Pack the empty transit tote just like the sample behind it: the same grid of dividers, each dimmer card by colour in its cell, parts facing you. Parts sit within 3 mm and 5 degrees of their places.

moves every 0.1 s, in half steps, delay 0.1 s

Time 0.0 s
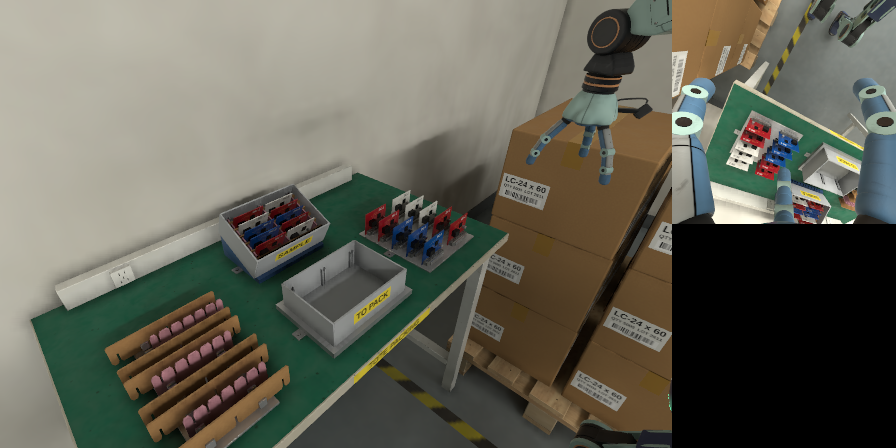C533 R628581435500600499429499429142t500418647i571541647m429541647e657486360

hold
B501501500
B504504500
B509509500
B513513500
B517517500
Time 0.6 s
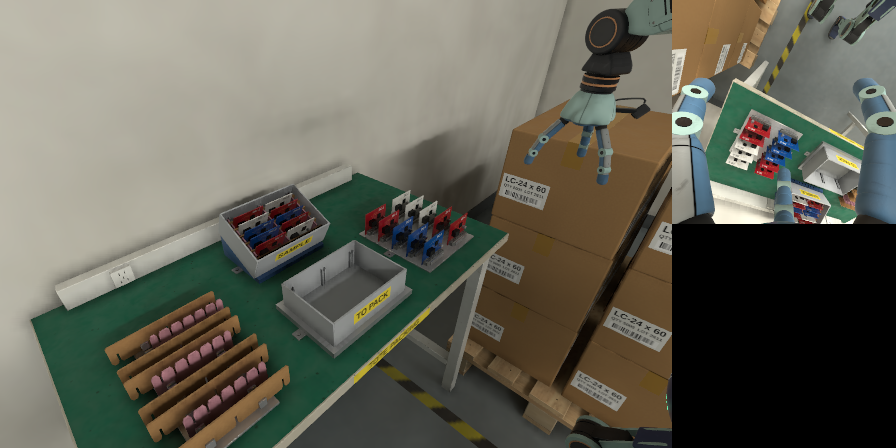C533 R626581435499600499429499429142t500418647i571541647m429541647e654486360

B521521500
B525525500
B528528500
B530530500
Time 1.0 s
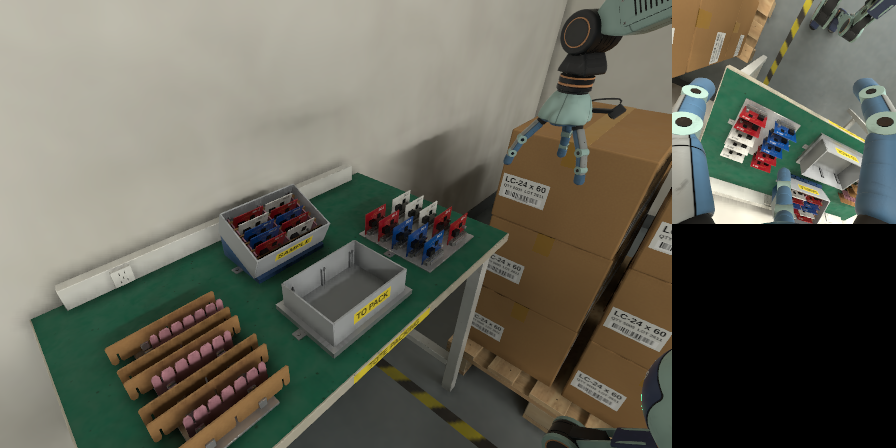C533 R613581435499600499429499429142t500418647i571541647m429541647e642486360

B532533500
B535535500
B536536501
B537537501
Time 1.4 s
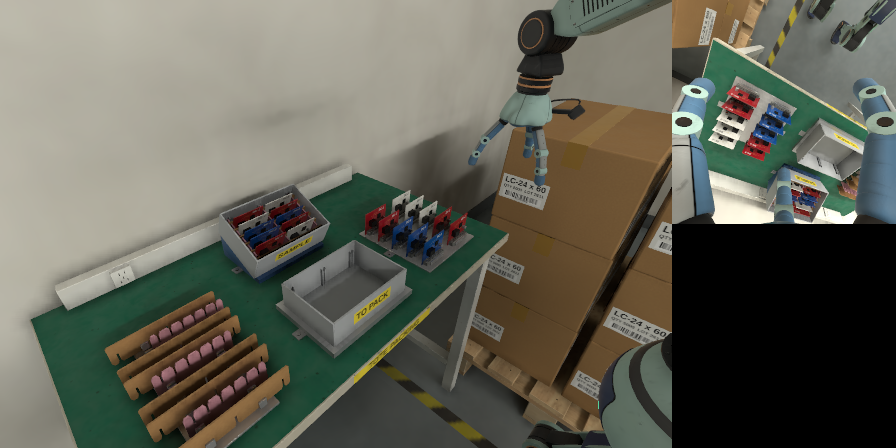C533 R593581435499600500429499429142t500418647i571541647m429541647e622486360

B538538500
B537537500
B537537500
B535536500
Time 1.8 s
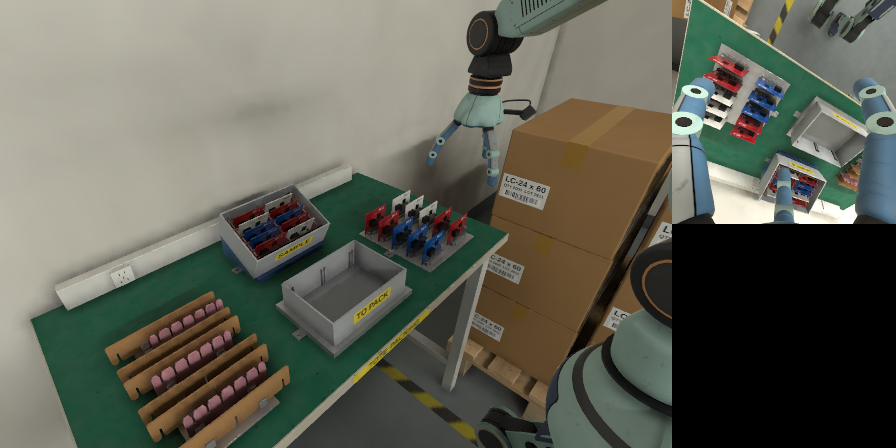C533 R569581434500600499430499429142t500418647i571541647m429541647e598486360

B535535500
B532532500
B530530500
B527527500
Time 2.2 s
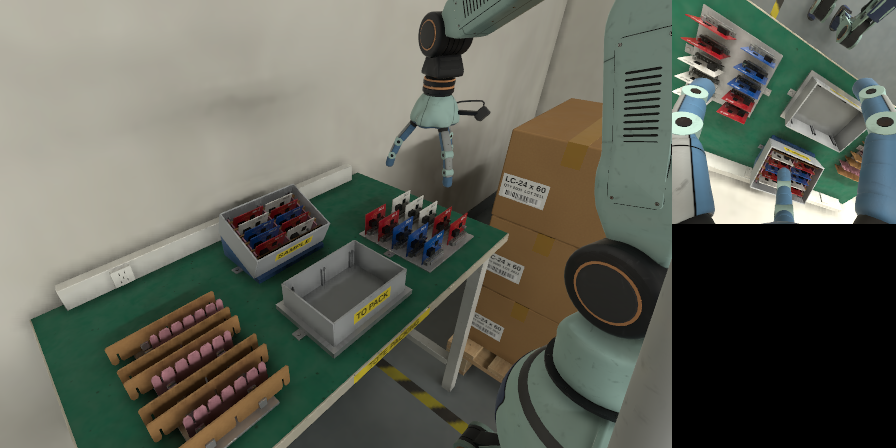C533 R547582434500600500430499429142t500418647i571541647m429541647e577486359

B523523500
B520520500
B517517500
B513512500
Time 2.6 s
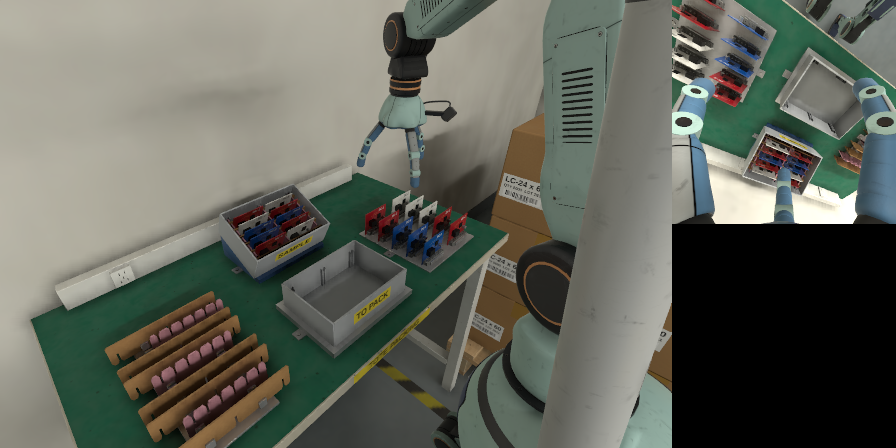C533 R532582434500600499430499429142t500418647i571541647m429541647e562486359

B508508500
hold
hold
hold
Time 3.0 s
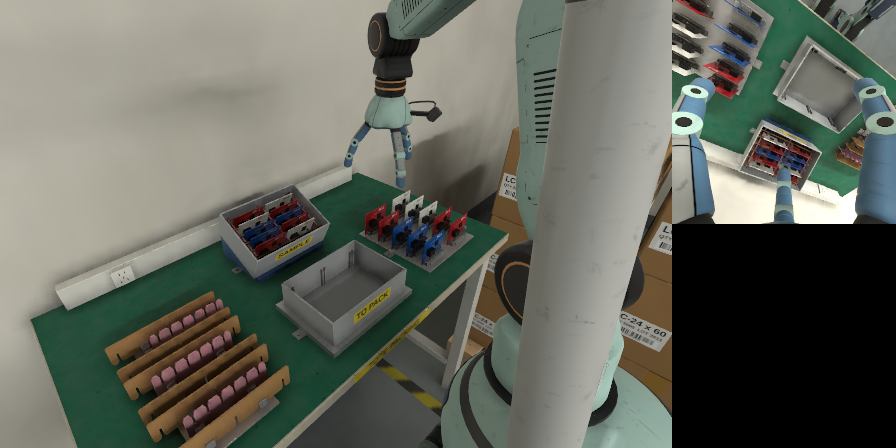C533 R527582434500600499430499429142t500418647i571541647m429541647e556486359

hold
hold
hold
hold
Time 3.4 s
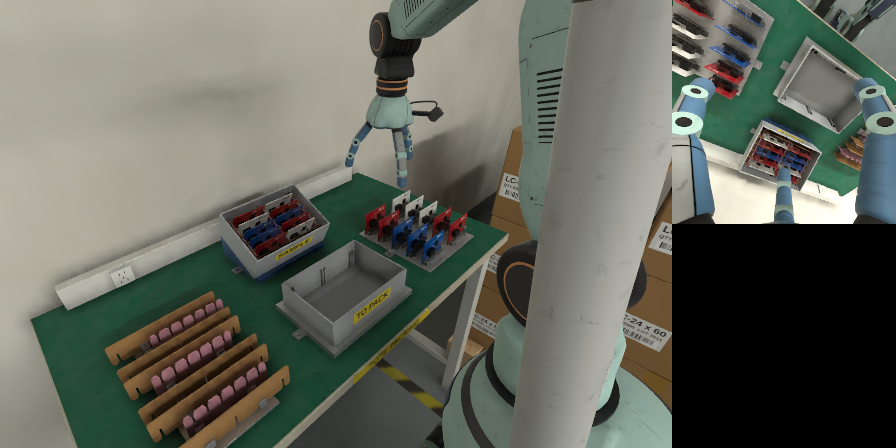C533 R527581434500600499430499429142t500418647i571541647m429541647e557486359

R489506487500506500500t500502500i498499500m502499500
R476514473500514500500t500512500i490494500m510494500
R467520461500520500500i490494500m510494500
R464522454500522500500t500510499i491495499m509495499
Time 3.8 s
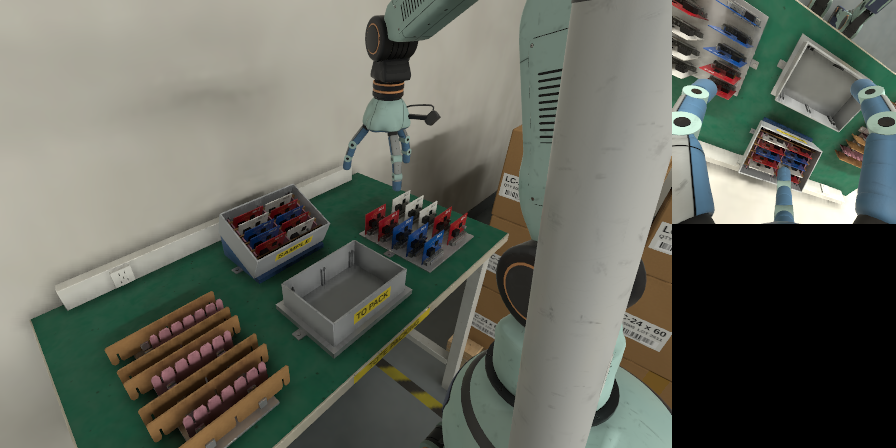C533 R525583431500600500426499433138t500423647i567538647m433538647e556486358

R462524454500522500500t500506499i491495499m509495499
R462524454499524502500t500505500i490495500m510495500
R459524454499524502500t500505500i489494500m511494500
R461522455500522500500t500507500i489494500m511494500
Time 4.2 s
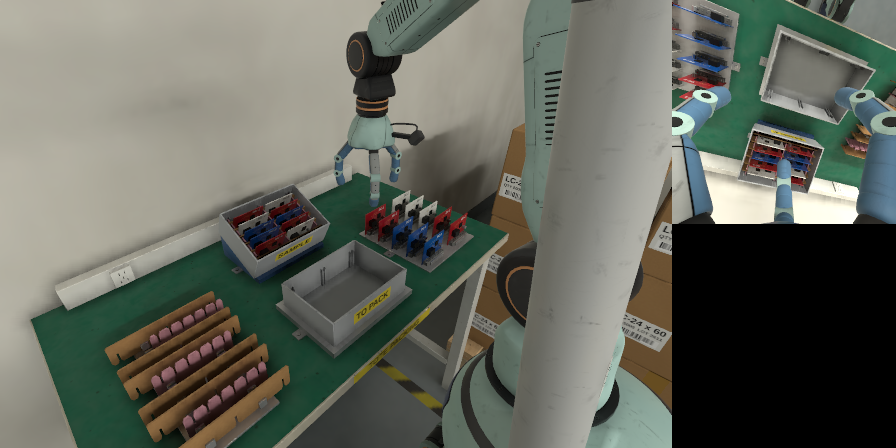C533 R516588421500600500415500447111t500434646i554531646m446531646e556486355

R462522454500522500500t500508500i490494500m510494500
R461522455499522502500t500509500i490494500m510494500
R462524454499524502500t500509500i490494500m510494500
R462524454499524502500t500509500i490494500m510494500
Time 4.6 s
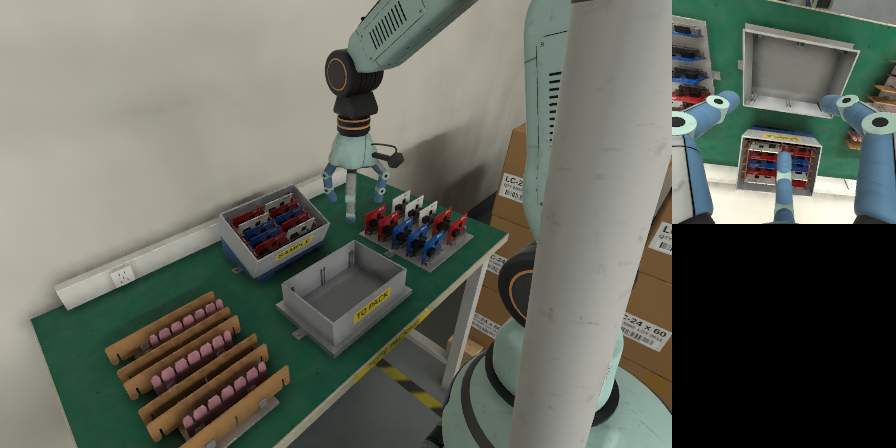C533 R508593411500600500407500462085t500444646i541524647m459524647e555486354

R462524454499522502500t500508500i490494500m510494500
R461524455499522502500t500512500i490494500m510494500
R462524454499522502500t500512500i490494500m510494500
R462524454499522502500t500512500i490494500m510494500
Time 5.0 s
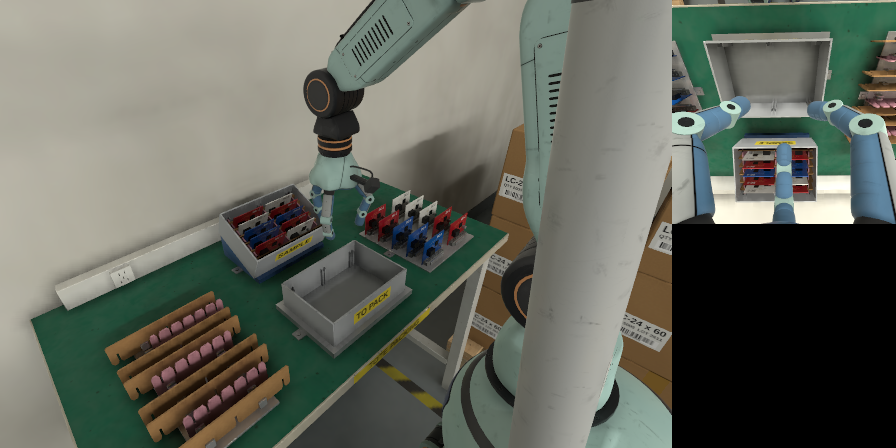C533 R499599401500600500402500479059t500455647i529517647m471517647e553486354

R462522454499524502500t500512500i489494500m511494500
R459522454499524502500t500512500i495497500m505497500
R461524455500522500500t500512500i495497500m505497500
R461524455500522500500t500509500i499499500m501499500
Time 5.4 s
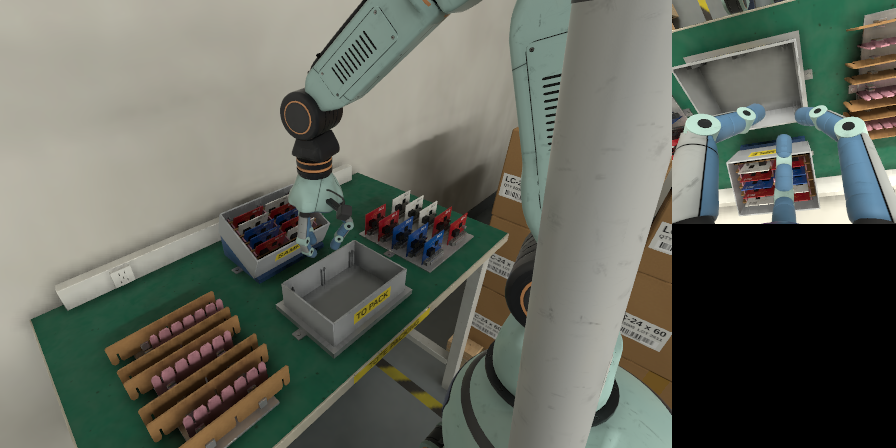C533 R491604391500600500400500497031t500472647i518510647m482510647e549487355

R460524453499524502500t500505498i489494496m511494496
R462522454499524502500t500504500i498499500m502499500
R464522454499522502500t500507497i491495495m509495495
R462524454499522502500t500502501i503502501m497502501
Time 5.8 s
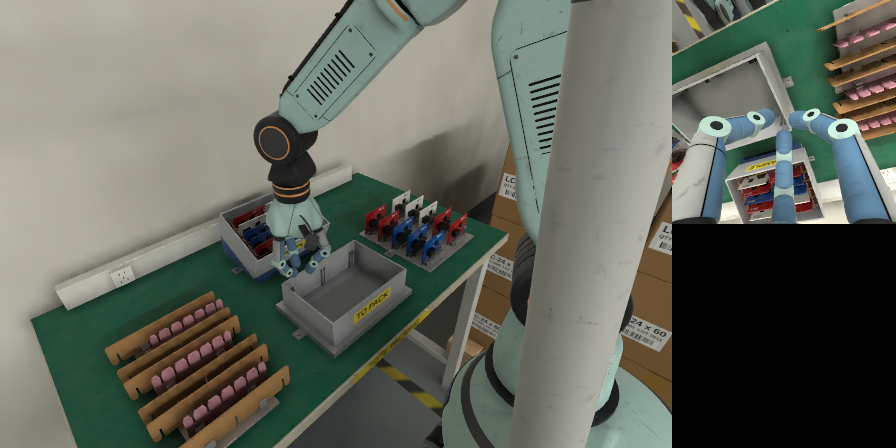C533 R482609381500600501401500515015t500481646i512507645m488507645e543489355

R460524453499524502500
R461522455499522502500i505503503m495503503
R462524454499522502500
R462524454499524502500
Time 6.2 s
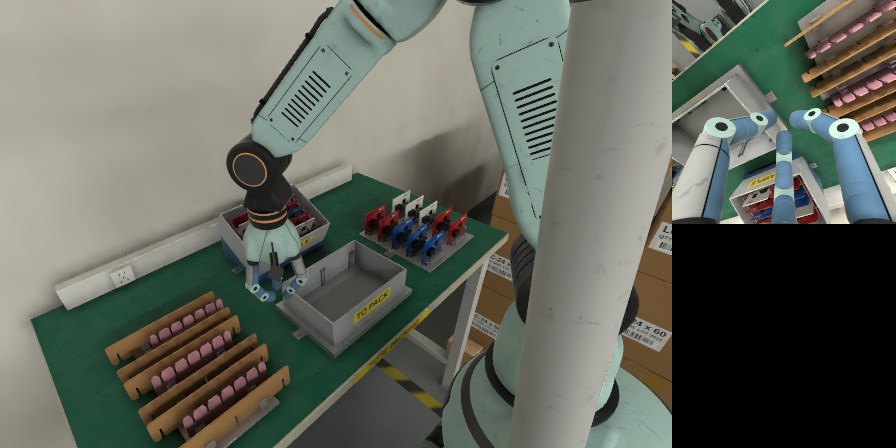C533 R474614370500600501405500532017t500483646i514508646m486508646e535492355

R462524454497524501500
R462522454497522501500
R462522454499522502500
R461524455500522500500
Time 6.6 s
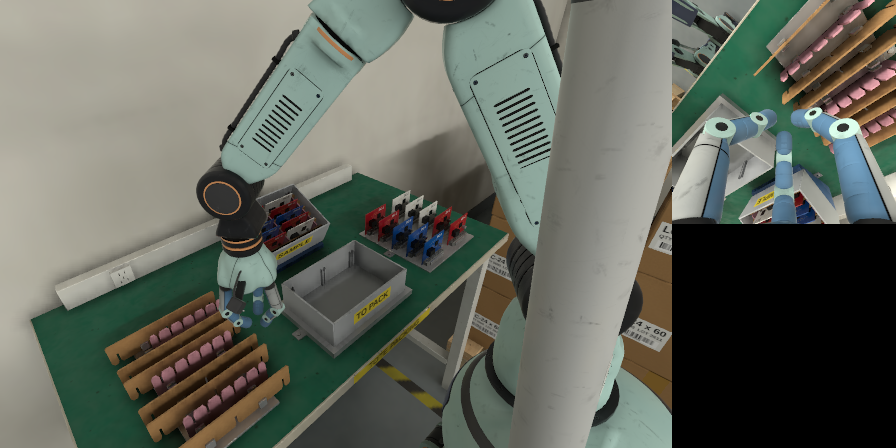C533 R465619360500600500413500548018t500483647i515509647m485509647e527496353

R461524455500522500500
R462524454499524502500
R465528455499522502500
R469534462499518502500
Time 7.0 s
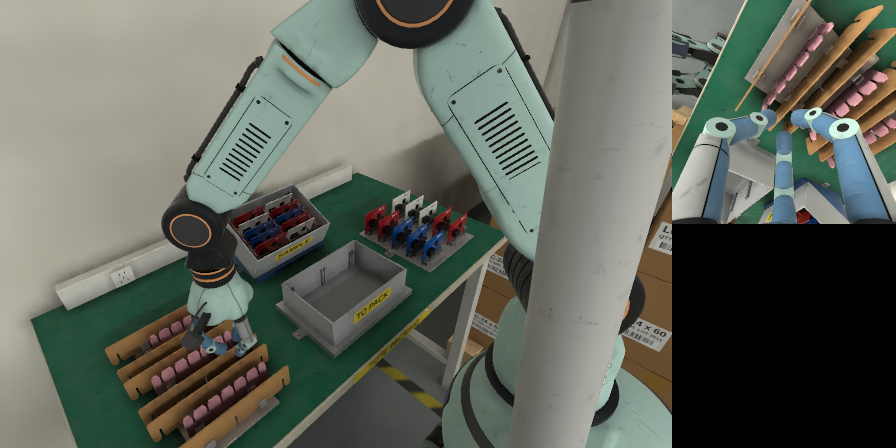C533 R456625350500600500423500563018t500483647i515509647m485509647e518500350

R478540474499512502500
R489540487499506502500
R496524495
hold
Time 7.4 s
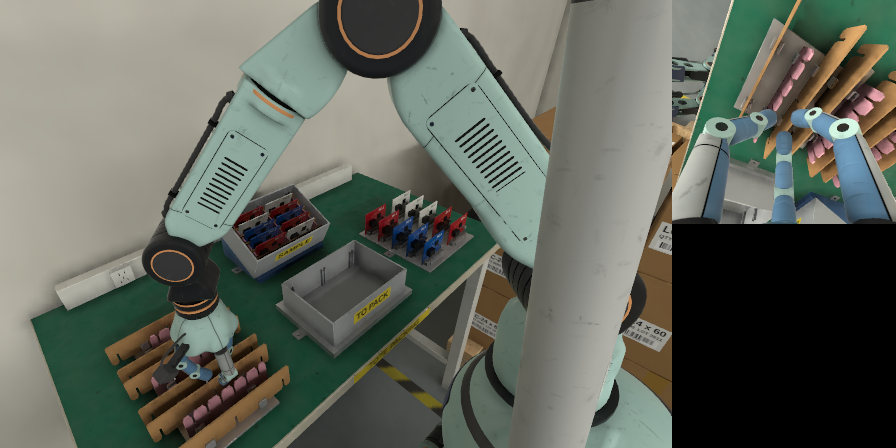C533 R452633344500600500429500571018t500483647i515509647m485509647e510506348

R502500501500500500500
hold
R500502500
R503514499496502495500
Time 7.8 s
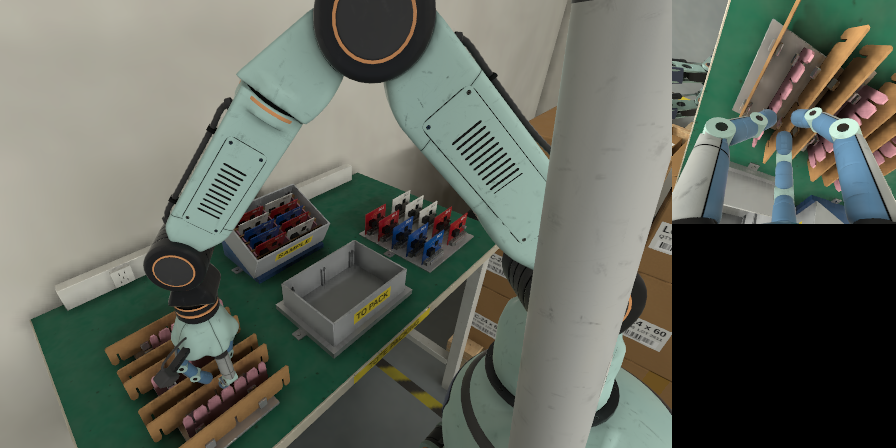C533 R452634344500600500429500571018t500483647i515509647m485509647e510507348

R507526499491504491500
R506534501493504492500
R504534500496502495500
R505530498497500498500
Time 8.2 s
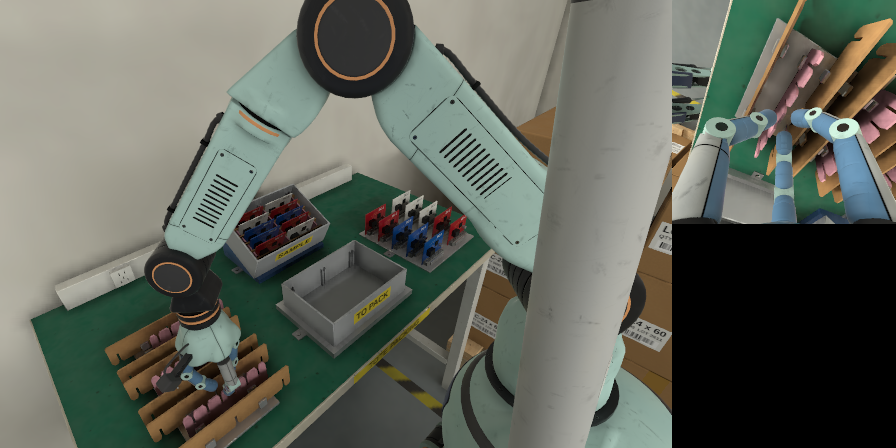C533 R453640344505600496431507572018t500483647i515509647m485509647e506510349

R503526499t500505500i495497500m505497500
R501516498
R500506500t500505500i495497500m505497500
Rt500505500i495497500m505497500
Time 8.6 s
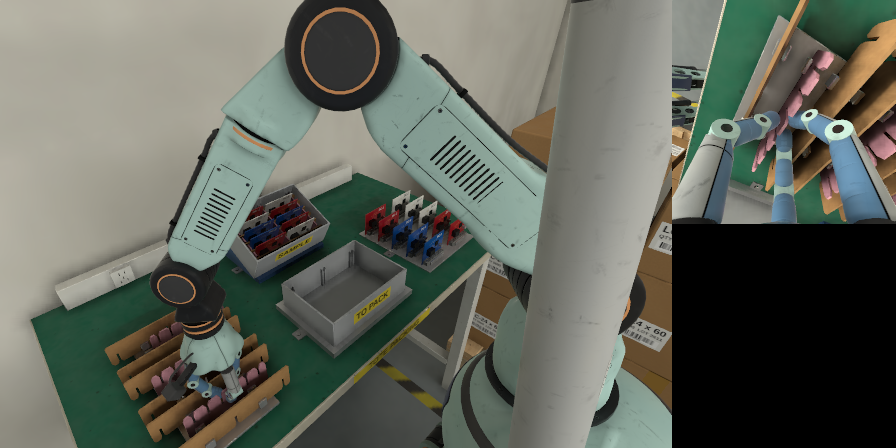C533 R453644343506600494431508572010t500487647i511506647m489507647e503513349

Rt500505500i495497500m505497500
Rt500500499i497498499m501499499
Rt500510494i488492491m512492491
Rt500519488i477486481m523486481
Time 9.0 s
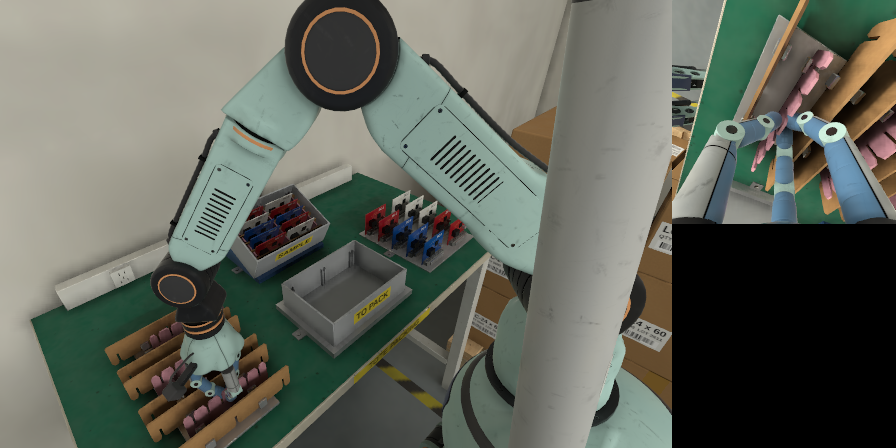C533 R453644344506600494431508572004t500489647i507505647m492505647e503513349

Rt500526483i471482474m529482474
Ri473483476
Rt500524484i472483475m528483475
R500498500
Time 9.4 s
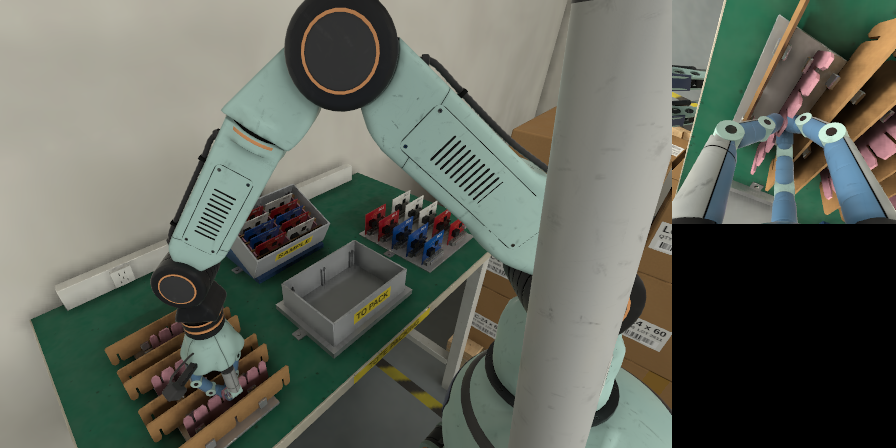C533 R453644344506600494431508572000t500491646i505504645m495504645e503513349

R500482500
R499462502
R499436502
R499416502
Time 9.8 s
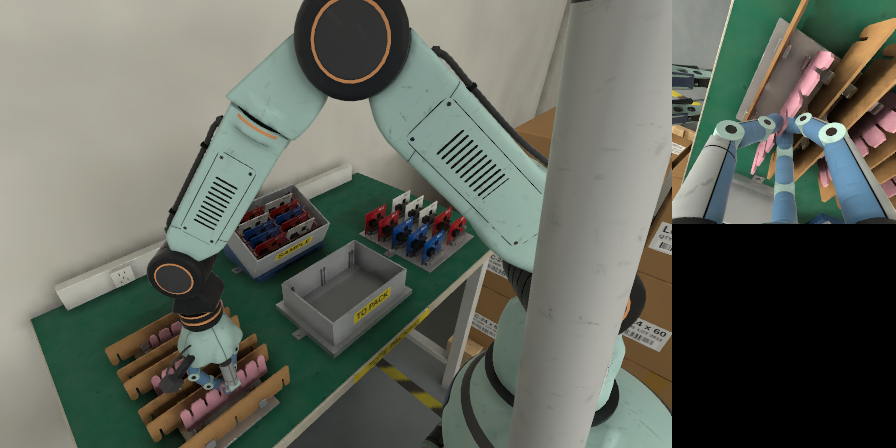C533 R453638344505600494431508572000t500491645i505504645m495504645e506511349

R505412507500494500500
R514424517500486500500
R521452528500478500500
R527478538502470501500
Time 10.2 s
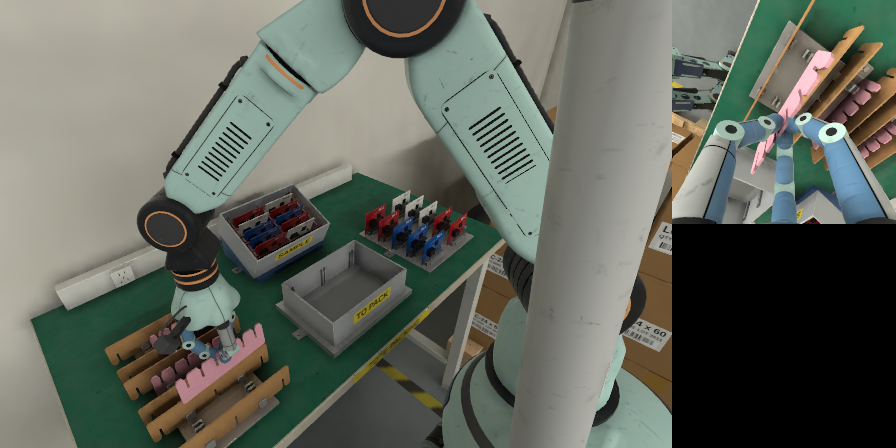C533 R455621346505600495426507567000t500491645i505504645m495504645e516502349

R528494543501464503500
R530500544499464502500
R533500544499464502500
R533500544501464503500
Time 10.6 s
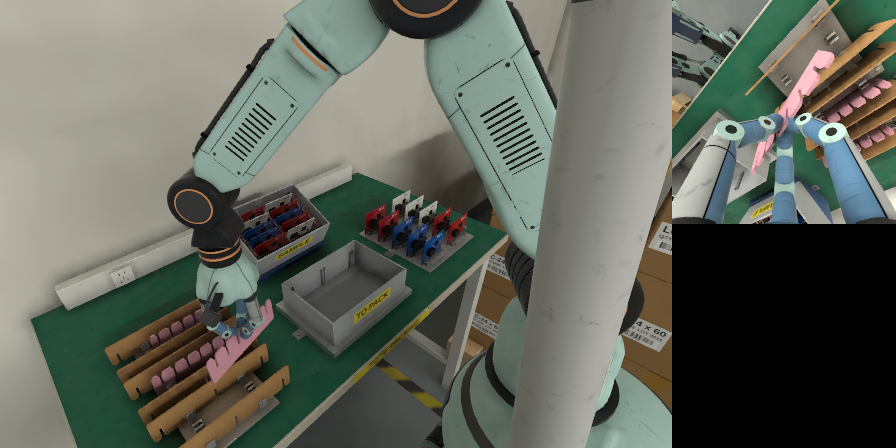C533 R462620356504600495411506545000t500491645i505504645m495504645e522498352

R531500543502464501500
R532500545502464501500
R530500544501466503500
R533500544501464503500
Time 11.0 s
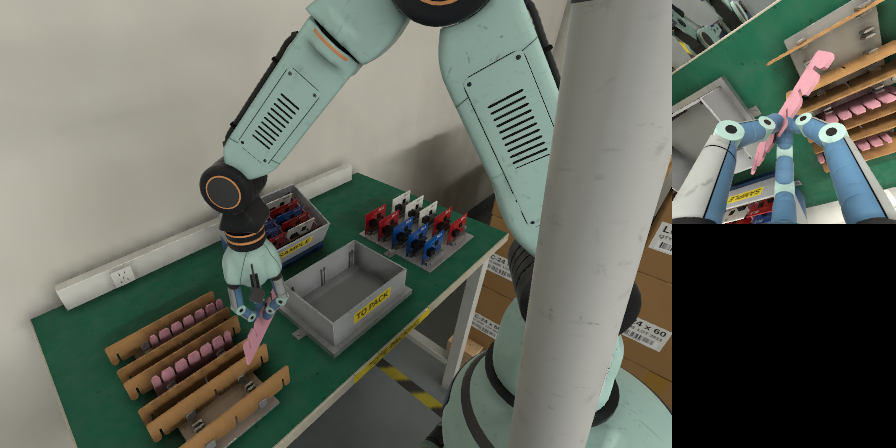C533 R469619365503600497402503519000t500491645i505504645m495504645e527496355

R531498543502464501500
R530498544502466501500
R532500545502464501500
R531502543502464501500
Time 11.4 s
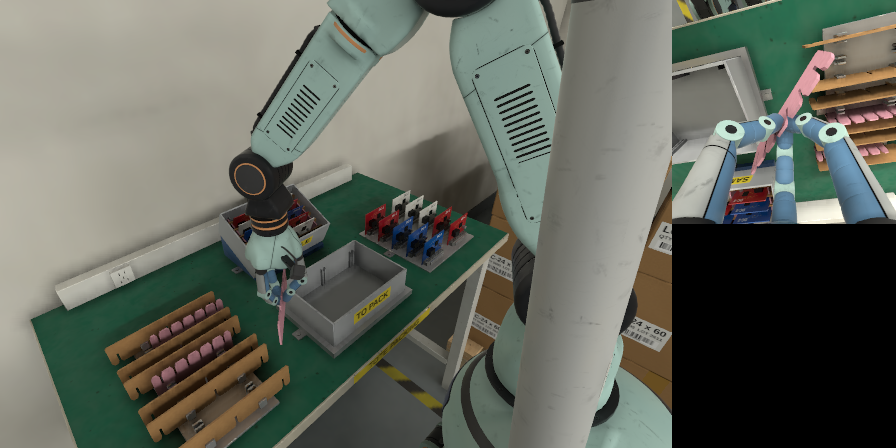C533 R476619375502600498400502492000t500491645i505504645m495504645e531494358

R531502543503466502500
R531506543503466502500
R531514543502464501500
R528518543502466501500
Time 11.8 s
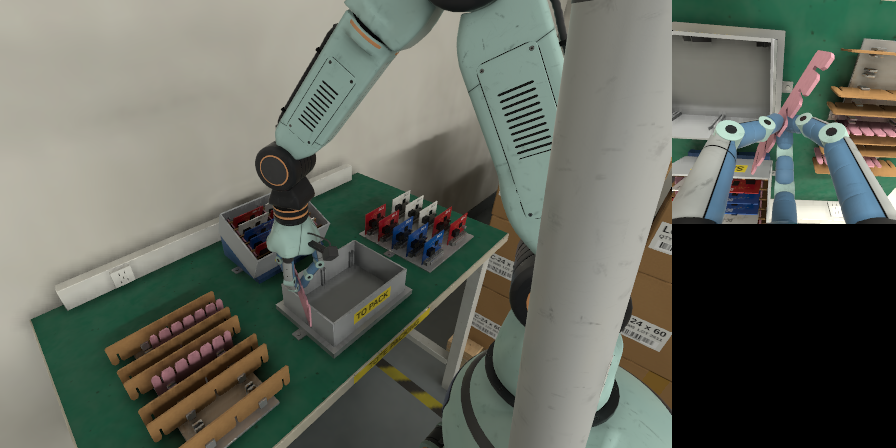C533 R483620385500600499406500466000t500491645i505504645m495504645e535493360

R524518534503472499500
R519514524503480499500
R509506512
R503500504500498500500
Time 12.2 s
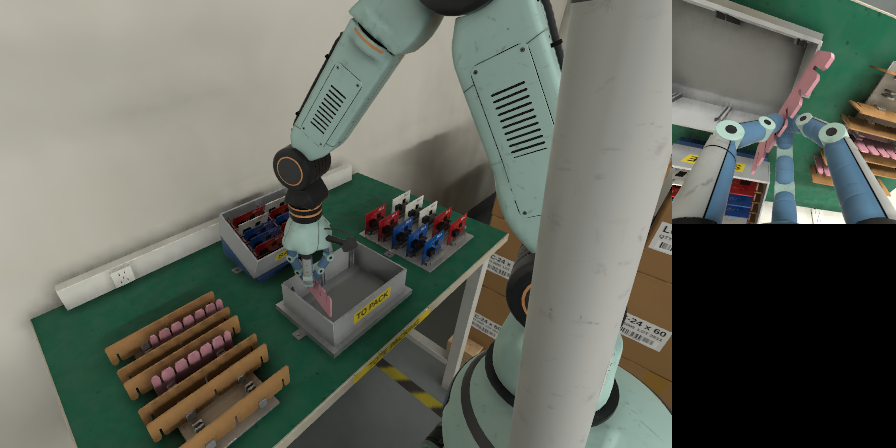C533 R487624391500600500414500449000t500491645i505504645m495504645e535494363

hold
hold
R501510498501498498500
R504520497
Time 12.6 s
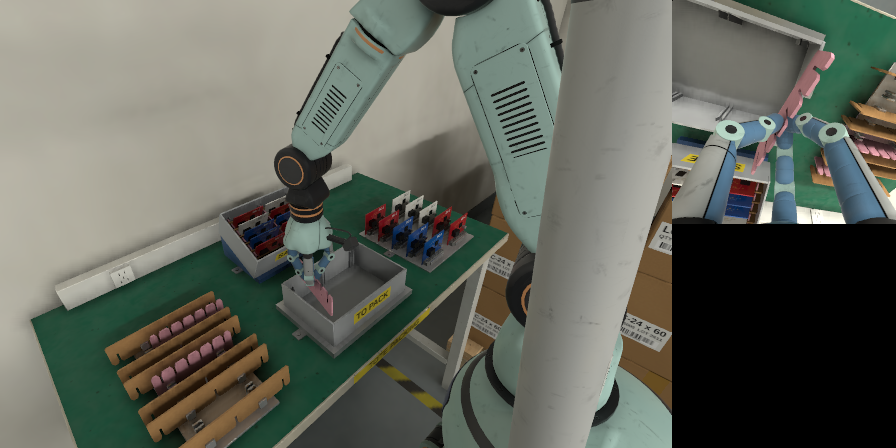C533 R488624392500600500414500449000t500491645i505504645m495504645e535494363

R503522499
R503518499501498498500
R499514497501486498500
R496512495500476500500
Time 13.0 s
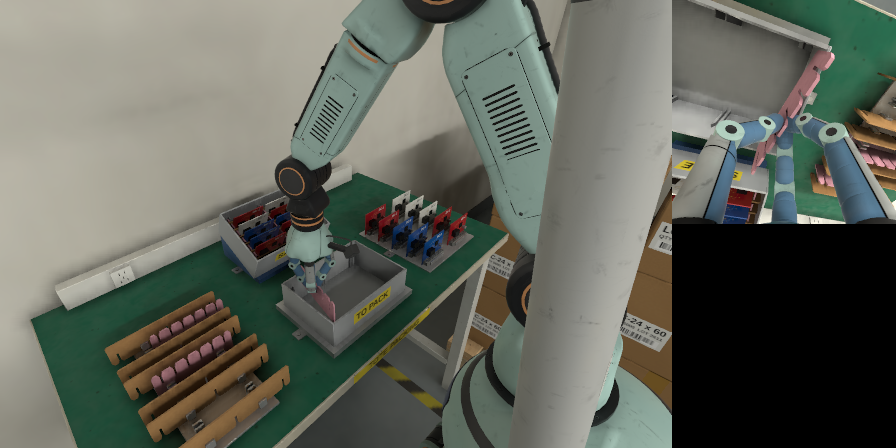C533 R488628391502600501416502446000t500491645i505504645m495504645e533496365

R494510494500472500500
R497510494500474500500
R497510496500484500500
R500514500
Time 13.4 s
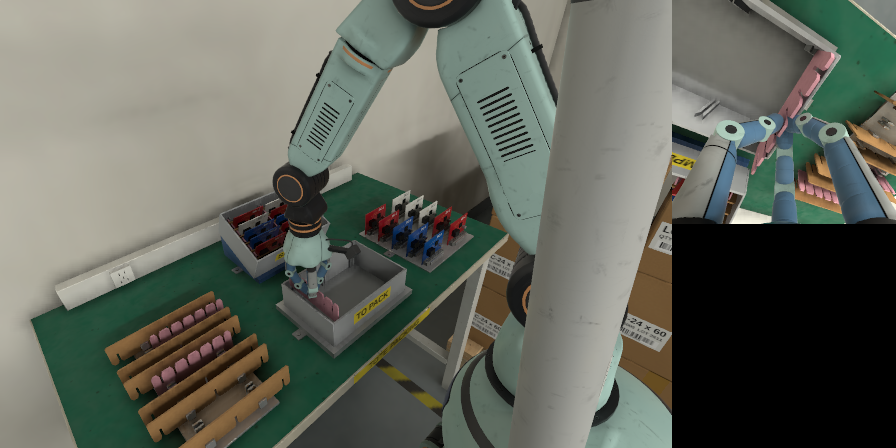C533 R487631390501600501428502431000t500491645i505504645m495504645e531497365

R499518502
R500520500
R500516500
R500508500t500518489i478487482m522487483
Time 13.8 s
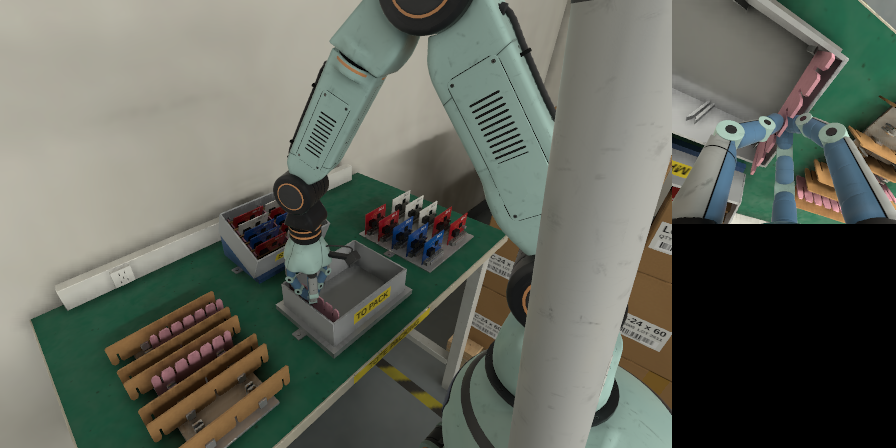C533 R487635390501600501428502431000t500491645i505504645m495504645e528499367

Rt500506497i492495495m508495495
R500498500t500499500i501500500m499500500
R500496500t500497500i503501500m498501500
Rt500496500i504502500m496502500
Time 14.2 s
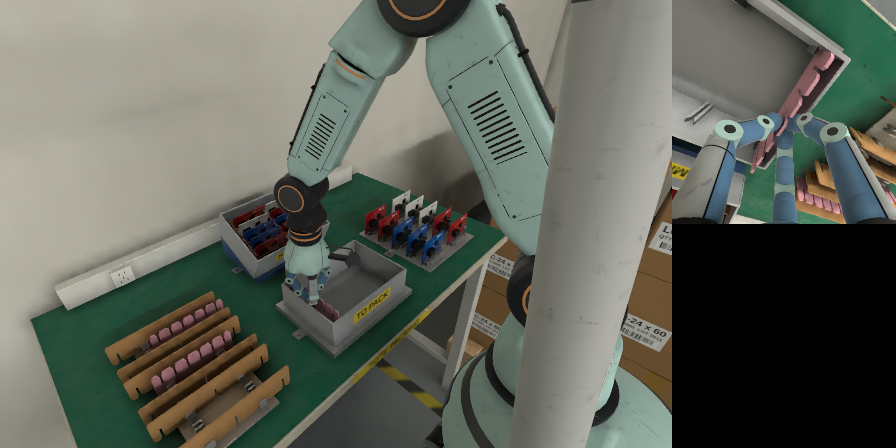C533 R487635390501600501428502431003t500489646i507505646m493505646e528499367

Rt500494500i507503500m494503500
Rt500494500i506503501m494503501
Rt500497500i506503501m495502501
Ri505503501m495502501
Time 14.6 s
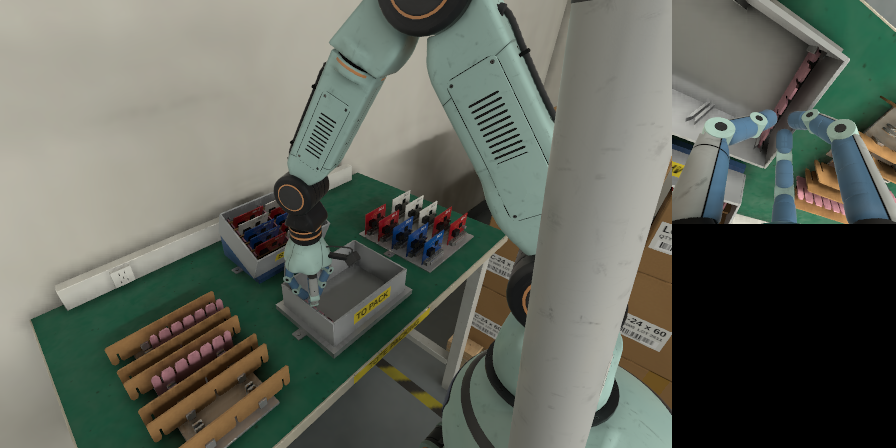C533 R487634390501600501428502431014t500482646i512507645m488507645e528499367

R500498500m495502501
R500484500i504503502m496503502
R498470499
R491470495500506500500i500500501m501500500
